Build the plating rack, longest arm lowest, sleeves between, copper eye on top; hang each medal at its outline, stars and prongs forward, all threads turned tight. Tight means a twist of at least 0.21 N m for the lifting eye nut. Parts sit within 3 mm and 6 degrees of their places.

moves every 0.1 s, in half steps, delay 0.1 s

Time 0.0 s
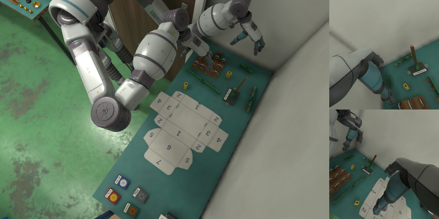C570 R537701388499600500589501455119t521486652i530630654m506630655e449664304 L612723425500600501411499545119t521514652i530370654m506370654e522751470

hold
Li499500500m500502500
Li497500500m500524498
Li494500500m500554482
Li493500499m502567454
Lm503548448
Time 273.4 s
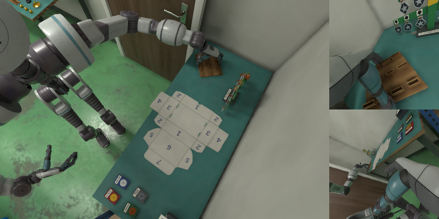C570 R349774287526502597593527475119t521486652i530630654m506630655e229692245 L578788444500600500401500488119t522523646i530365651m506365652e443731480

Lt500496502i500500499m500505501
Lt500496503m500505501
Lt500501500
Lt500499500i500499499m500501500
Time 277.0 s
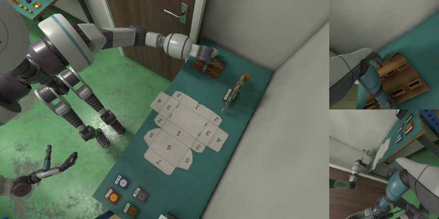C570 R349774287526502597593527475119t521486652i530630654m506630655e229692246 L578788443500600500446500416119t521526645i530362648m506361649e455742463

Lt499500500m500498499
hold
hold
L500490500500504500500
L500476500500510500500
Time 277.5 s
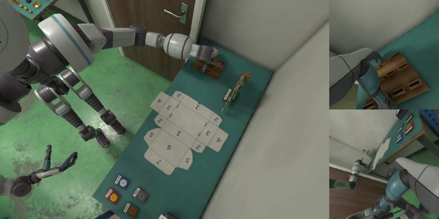C570 R349774287526502597593527475119t521486652i530630654m506630655e229692246 L578788443500600500446500416119t521529642i530355644m506354645e455742463

L500456500500518500500
L497440499500524500500
L489430497500524500500
L477430493500522500500t500502499i500498499m500498499e482478532
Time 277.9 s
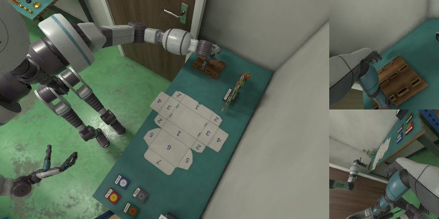C570 R349774287526502597593527475119t521486652i530630654m506630655e229692246 L578777443500600500434500425119t521529642i530355644m506354645e454739467

L454434484500514500500t500505498i500494496m500495496e474486530
L436440476t500509493i500491493m500491493e469498522
L429446473t500510490i500490490m500490490e469506515
L435452475t500510490i500490490m500490490e476504510
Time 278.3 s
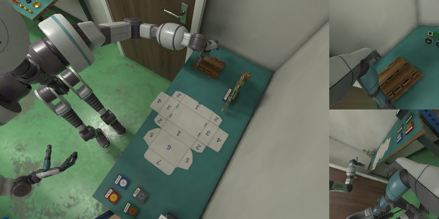C570 R349774287526502597593527475119t521486652i530630654m506630655e229692246 L567764439501600500428501430119t521537638i530348639m506348639e448737473

L452466480m500494494
L472480489
L487492494
hold
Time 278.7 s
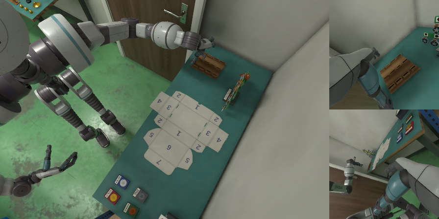C570 R349774287526502597593527475119t521486652i530630654m506630655e229692246 L558757435501600500428501430119t521544630i530340630m506340632e444737475

hold
hold
hold
hold
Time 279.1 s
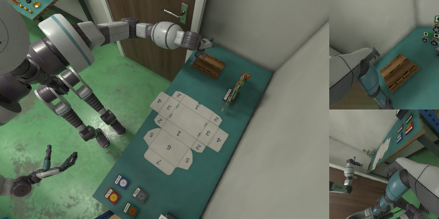C570 R349774287526502597593527475119t521486652i530630654m506630655e229692246 L558757435500600500428500430119t521545630i530340630m506340632e444737474

hold
hold
hold
hold
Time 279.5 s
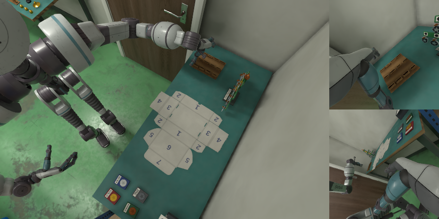C570 R349774287526502597593527475119t521486652i530630654m506630655e229692246 L558757435500600500428500430119t521545630i530340630m506340632e444737474

hold
hold
hold
hold
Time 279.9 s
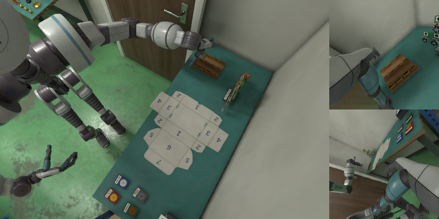C570 R349774287526502597593527475119t521486652i530630654m506630655e229692246 L558757435500600500428500430119t521545630i530340630m506340632e444737474

done
